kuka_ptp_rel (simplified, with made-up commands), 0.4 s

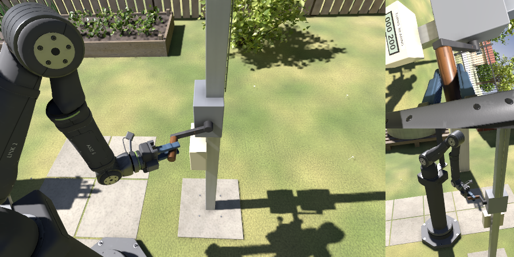R joints -90 55 124 15 -80 -85, 78 513 850, 26 95 -16, 13 13 98, 28. Camera 467 276 1462, -51 42 -75, 67 74 -4

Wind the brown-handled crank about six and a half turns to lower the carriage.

PTP_REL {A1 0.47, A2 -18.44, A3 3.46, A4 0.73, A5 14.47, A6 -4.18}
GRIP(0.0)
